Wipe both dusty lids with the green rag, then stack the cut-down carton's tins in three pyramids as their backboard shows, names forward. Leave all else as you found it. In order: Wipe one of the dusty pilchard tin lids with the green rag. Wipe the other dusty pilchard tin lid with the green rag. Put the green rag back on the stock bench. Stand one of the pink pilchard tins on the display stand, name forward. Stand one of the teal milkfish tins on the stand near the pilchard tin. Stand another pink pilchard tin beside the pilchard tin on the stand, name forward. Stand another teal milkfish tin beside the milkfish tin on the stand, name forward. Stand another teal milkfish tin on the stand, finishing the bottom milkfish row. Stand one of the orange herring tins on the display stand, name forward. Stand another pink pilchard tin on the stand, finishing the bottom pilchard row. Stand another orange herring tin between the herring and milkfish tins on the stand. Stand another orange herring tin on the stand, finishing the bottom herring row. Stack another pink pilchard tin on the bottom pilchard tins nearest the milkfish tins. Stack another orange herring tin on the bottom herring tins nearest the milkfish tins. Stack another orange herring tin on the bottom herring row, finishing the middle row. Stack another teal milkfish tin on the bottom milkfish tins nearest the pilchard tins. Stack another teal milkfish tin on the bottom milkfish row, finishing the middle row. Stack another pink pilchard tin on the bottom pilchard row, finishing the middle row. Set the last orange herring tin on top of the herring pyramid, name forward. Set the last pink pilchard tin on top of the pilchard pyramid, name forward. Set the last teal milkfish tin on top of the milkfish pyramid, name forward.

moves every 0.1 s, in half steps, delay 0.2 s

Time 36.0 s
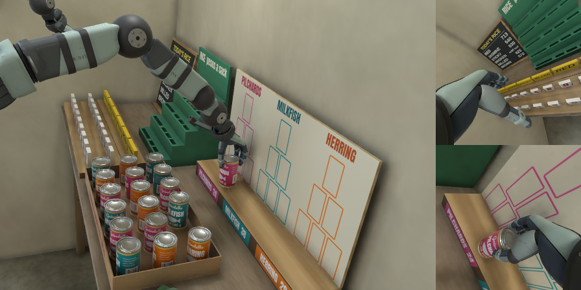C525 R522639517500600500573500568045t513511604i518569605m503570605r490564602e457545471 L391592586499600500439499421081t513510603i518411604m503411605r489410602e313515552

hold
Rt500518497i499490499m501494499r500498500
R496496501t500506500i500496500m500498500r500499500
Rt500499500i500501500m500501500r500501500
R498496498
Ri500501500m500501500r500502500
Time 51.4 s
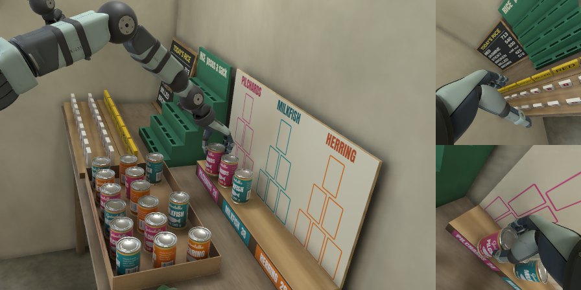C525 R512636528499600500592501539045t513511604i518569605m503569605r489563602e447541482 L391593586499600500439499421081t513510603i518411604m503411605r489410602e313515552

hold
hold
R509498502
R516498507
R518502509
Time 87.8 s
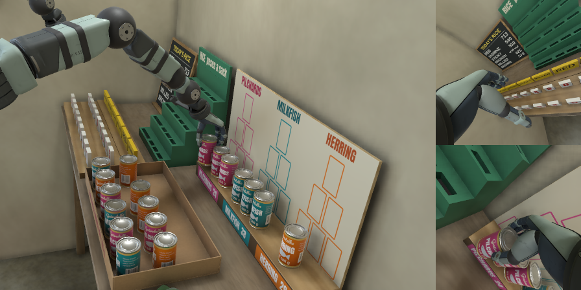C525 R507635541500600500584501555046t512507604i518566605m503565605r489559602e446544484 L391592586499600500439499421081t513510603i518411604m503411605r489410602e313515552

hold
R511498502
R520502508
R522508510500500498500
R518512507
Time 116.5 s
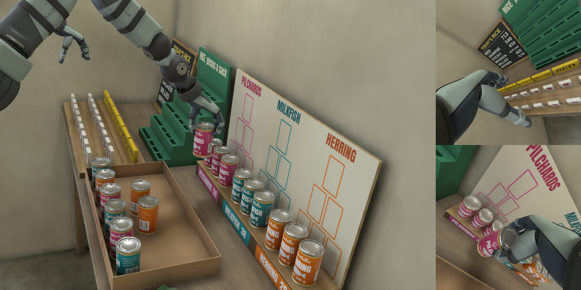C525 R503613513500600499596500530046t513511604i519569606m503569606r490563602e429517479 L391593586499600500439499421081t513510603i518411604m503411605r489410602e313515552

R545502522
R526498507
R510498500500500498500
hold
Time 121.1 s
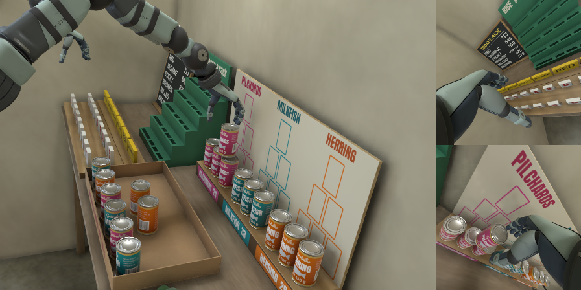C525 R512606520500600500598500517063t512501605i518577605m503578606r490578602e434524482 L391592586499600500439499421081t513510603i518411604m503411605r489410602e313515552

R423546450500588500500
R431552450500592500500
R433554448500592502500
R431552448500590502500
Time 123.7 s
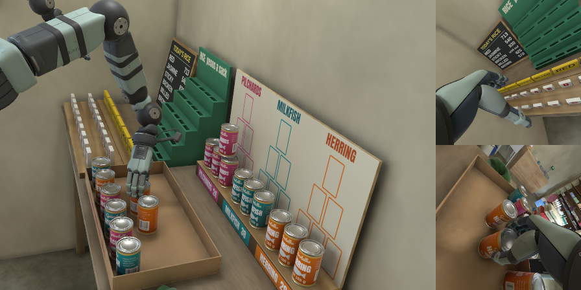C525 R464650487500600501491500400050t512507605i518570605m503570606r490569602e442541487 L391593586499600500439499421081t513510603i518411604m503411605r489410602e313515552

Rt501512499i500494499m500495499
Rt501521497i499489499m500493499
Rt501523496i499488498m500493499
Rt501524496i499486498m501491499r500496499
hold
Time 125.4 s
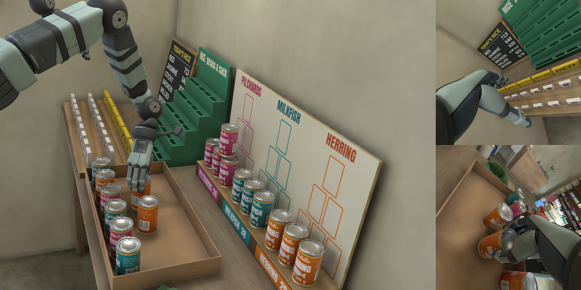C525 R464645487500600501491501400045t513510605i518567605m503569605r489564602e441537486 L391593586499600500439499421081t513510603i518411604m503411605r489410602e313515552

R546406463498454500500
R571438448498444500500
R589468436500438500500
R600482428500436500500
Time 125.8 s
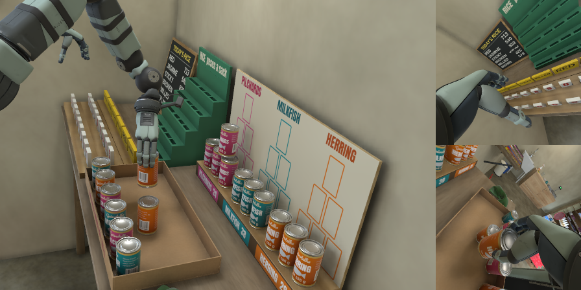C525 R471622482500600500518500402045t513510605i518567605m503569605r489564602e432521481 L390592586499600500439499421081t513510603i518411604m503411605r489410602e313515552

R600484428500436500500t500524495r501496499e519488472
R598484428498436498500
R596482429500434498500
R596482427500434500500
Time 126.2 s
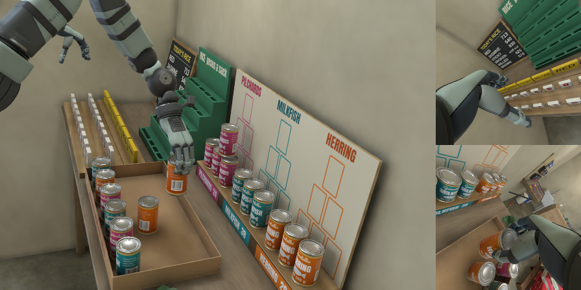C525 R492619468499600500560501420045t513510605i518567605m503569605r489563602e433516475 L391592586499600500439499421081t513510603i518411604m503411605r489410602e313515552

R598484428500434500500
R600484428500434498500
R598484428500436498500
R597484430500440500500
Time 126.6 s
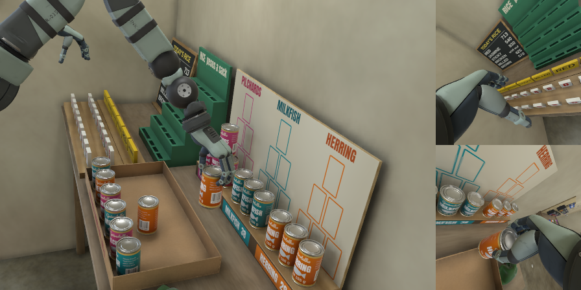C525 R513616453499600500590501457045t513510605i518567605m503569605r490563602e441514461 L391592586499600500439499421081t513510603i518411604m503411605r489410602e313515552

R598484438500444500500
R600490460500456498500
R597498487500472498500
R575502508500486498500
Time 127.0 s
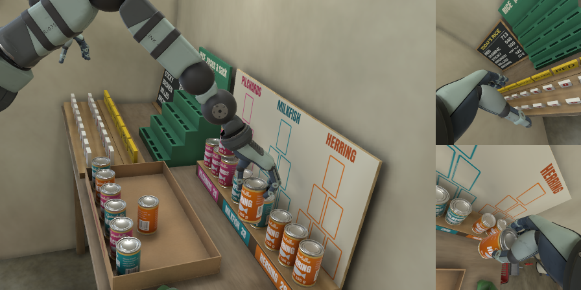C525 R535613439499600500600501497045t513510605i518567605m503569605r490563602e452518442 L391592585499600500439499421081t513510603i518411604m503411605r489410602e313515552

R548500515
R523498514
R507496505t499524495i500486498m500492498r500497500
R500496500
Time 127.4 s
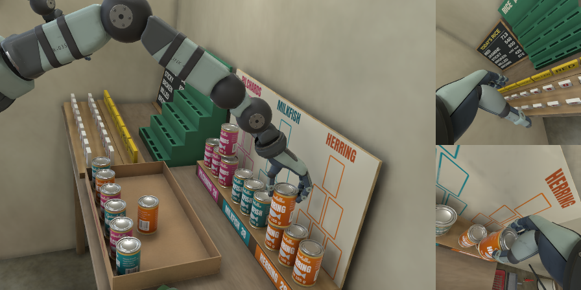C525 R549614440500600500600500506045t513510605i518567605m503569605r490563602e461530437 L391593586499600500439499421081t513510603i518411604m503411605r489410602e313515553

R498496498
hold
hold
hold
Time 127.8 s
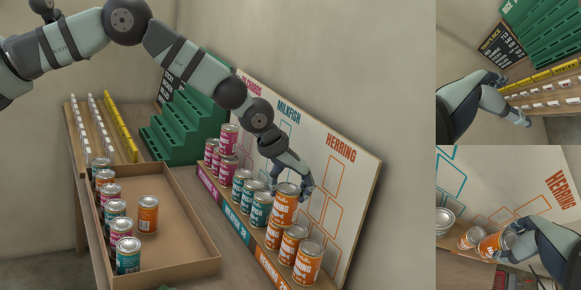C525 R550614441500600500600500506045t512510604i518567605m503569605r489564602e462532438 L391592585499600500439499421081t513510603i518411604m503411605r489410602e313515552

hold
R494494501
R492494502
R494494501
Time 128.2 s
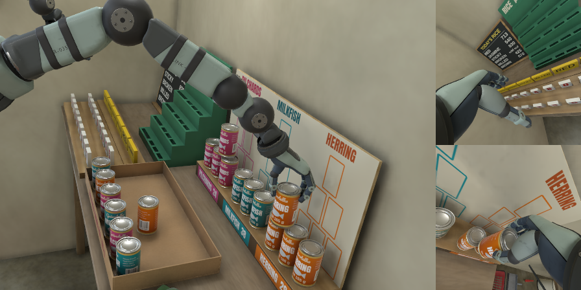C525 R550614441500600500600500506045t512510604i518567605m503569605r489564602e462532438 L391592585499600500439499421081t513510603i518411604m503411605r489410602e313515553

hold
hold
hold
R509498504t502524495r501496499
R520500508
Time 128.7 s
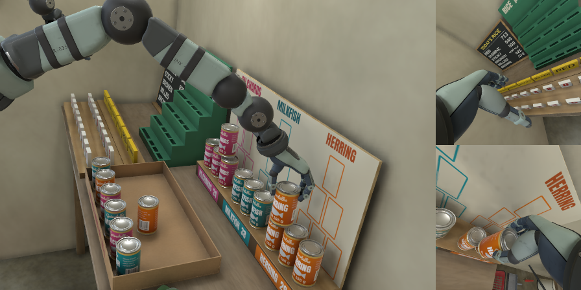C525 R550614441500600500600500506045t512510604i518567605m503569605r489564602e461531438 L391592585499600500439499421081t513510603i518411604m503411605r489410602e313515552

R522504510500500502500
R516508509
R507510505
R500510502500500498500
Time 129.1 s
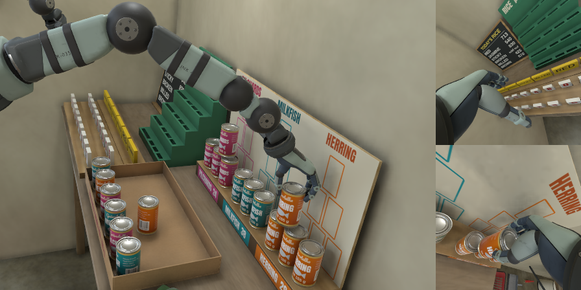C525 R554615443500600500600500506045t513510604i518567605m503569605r490564602e464535438 L391592585499600500439499421081t513510603i518411604m503411605r489410602e313515552

R496504501
hold
hold
R498502498
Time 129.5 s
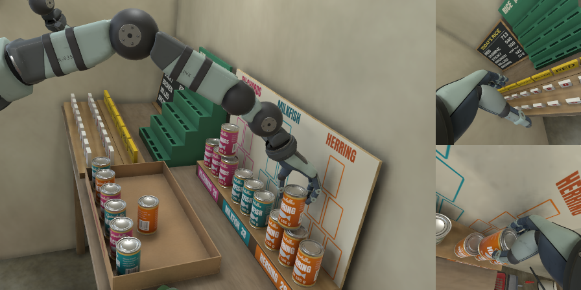C525 R555617443500600500600500506045t513510604i518567605m503569605r490564602e465538439 L391592585499600500439499421081t513510603i518411604m503411605r489410602e313515552

hold
Rt500516498i499491499m500495499r500498500
R496500499t500504500i500498500m500499500r500499500
R496498499t500499500i500501500m500501500r500501500
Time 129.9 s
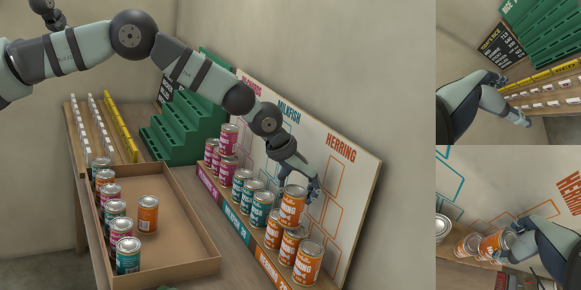C525 R555617443500600500600500506045t513510604i518567605m503569605r490563602e465538439 L391592585499600500439499421081t513510603i518411604m503411605r489410602e313515552

hold
Ri500501500m500501500r500501500
Rt500499500i500501500m500501500r500502500
Rt500497500i500504500m500504500r500504500
Rt500492500i500508500m500507500r500510500
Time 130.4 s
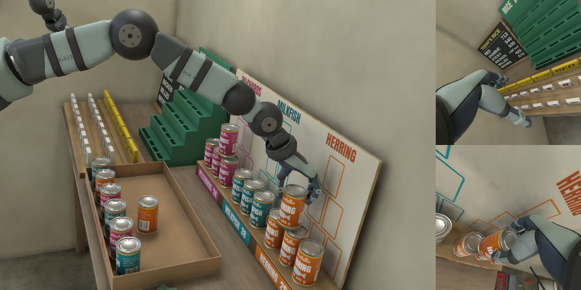C525 R555617443500600500600500506049t513508604i518569605m503570605r490565602e465538439 L391592585499600500439499421081t513510603i518411604m503411605r489410602e313515552

Rm500507500r500511500
R498498498t500496500i499505500m500504500
Rm500501500
hold
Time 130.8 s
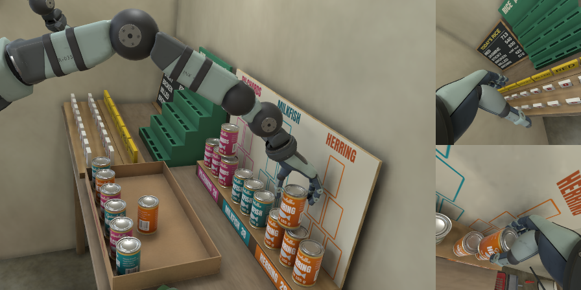C525 R555617443500600500600500506062t513502605i518576606m503577605r490574602e465538439 L391592585499600500439499421081t513510603i518411604m503411605r489410602e313515552

hold
R496474501
R491450498
R469436490
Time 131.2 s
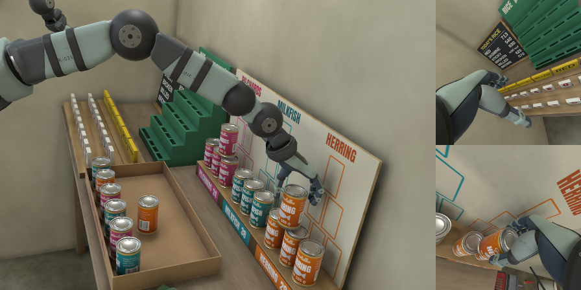C525 R555617443500600500600500506064t513501604i518578606m503578605r490577602e465538439 L391592585499600500439499421081t513510603i518411604m503411605r489410602e313515552

R441444481500504500500
R411472484500514500500
R393504496500524500500
R391528517500538500500
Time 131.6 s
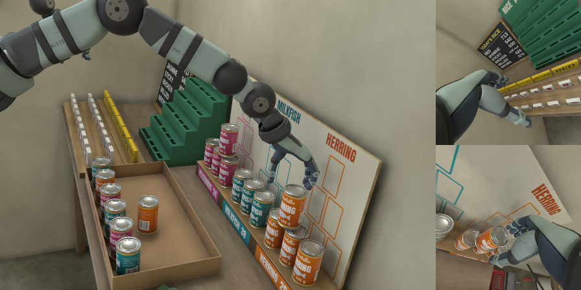C525 R550607442500600500600500505064t513501604i518578606m503578605r490577602e459527438 L391592585499600500439499421081t513510603i518411604m503411605r489410602e313515552

R395540535500548500500
R398544544500552502500
R398544544500552502500
R398544542500552500500e470508585
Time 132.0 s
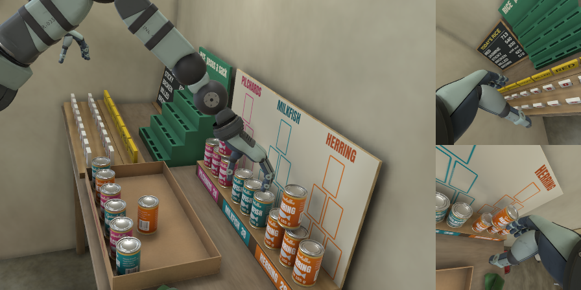C525 R525612446500600500597500475064t513501604i517578606m503578605r490577602e449516446 L391592585499600500439499421081t513510603i518411604m503411605r489410602e313515552

R398544542500552500500
R398546544500554500500
R400546544500554500500
R400546544500552500500
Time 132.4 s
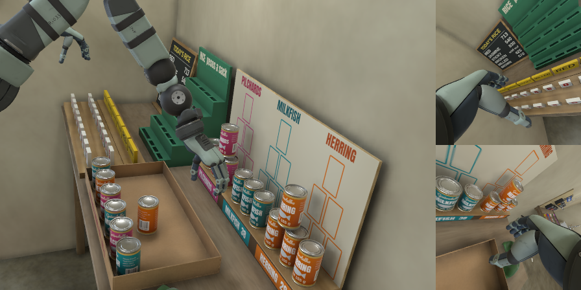C525 R504622455500600500581500441064t513501604i517578605m503578605r490577602e442516463 L391592586499600500439499421081t513510603i518411604m503411605r489410602e313515552

R402544543500550500500
R406542541500540500500
R415540537502528500500
R441536524502516500500
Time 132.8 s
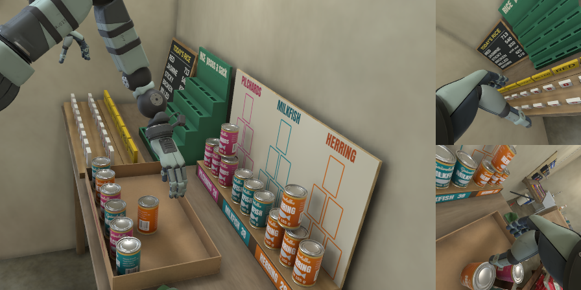C525 R483631464500600499554499416064t513501604i517578606m503578605r490577602e438521475 L391593586499600500439499421081t513510603i518411604m503411605r489410602e313515552

R468532512
R487522505
R494510503
R498502500
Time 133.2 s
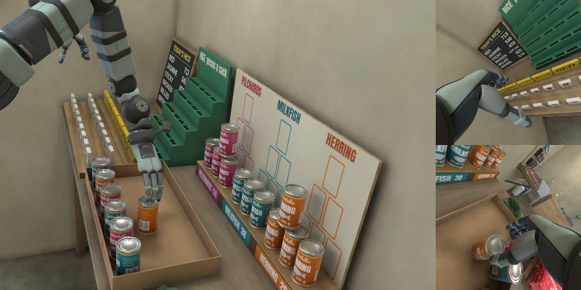C525 R472639469500600500546500411064t513501604i517578606m503578605r490577602e436526482 L391592586499600500439499421081t513510603i518411604m503411605r489410602e313515552

hold
hold
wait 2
R502500498
hold
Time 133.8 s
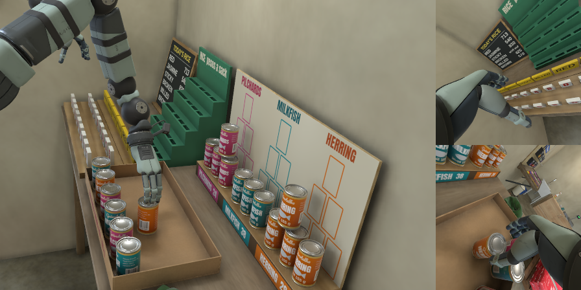C525 R472639469500600500546500411064t513501604i517578606m503578605r490577602e436527482 L391592586499600500439499421081t513510603i518411604m503411605r489410602e313515552

hold
R500500498
hold
R499502496500502500500t500502500i500499500m500498500r500498500
R499512496t500505500i500496500m500495500r500495500
R499524494t500505500
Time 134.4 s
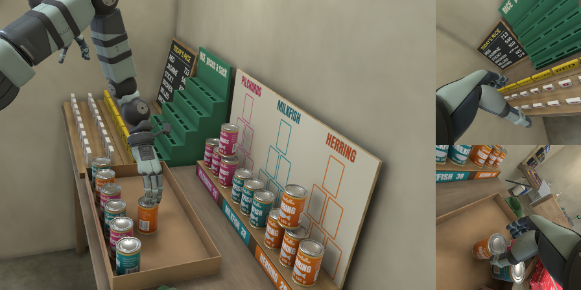C525 R473640469500600500546500411064t513501604i517578606m503578605r490577602e437527482 L391592586499600500439499421081t513510603i518411604m503411605r489410602e313515552

R497534496t500505500i500496500m500495500r500495500
R497538496t500505500i500496500m500495500r500495500
R500536498t500505500i500496500m500495500r500495500
R500528498t499500500i500496500m500495500r500495500
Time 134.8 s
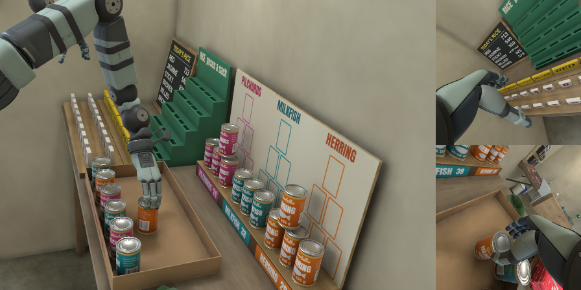C525 R472645468500600500545500411054t513506604i517573605m503572605r490571602e439531484 L391592586499600500439499421081t513510603i518411604m503411605r489410602e313515552

R500516498t500499500i500496500m501500500r500495500
Ri500495500r500495500
Ri500495500m500501500r500495500
R498500498i500498500r500495500
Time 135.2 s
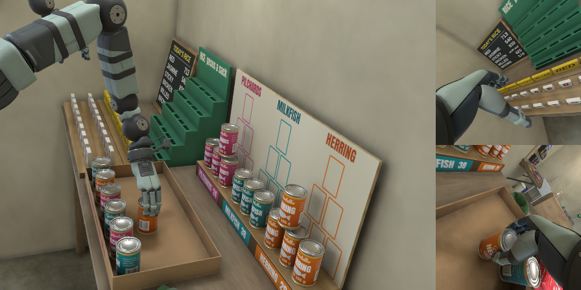C525 R473650468500600500545500411050t513506604i517568605m503570605r490565602e441536485 L391592586499600500439499421081t513510603i518411604m503411605r489410602e313515552

Rt500510500i500497500m500497500r500499500
Rt501520498i500492499m500495499
Rt501526496i500488498m500493499
Rr500496499
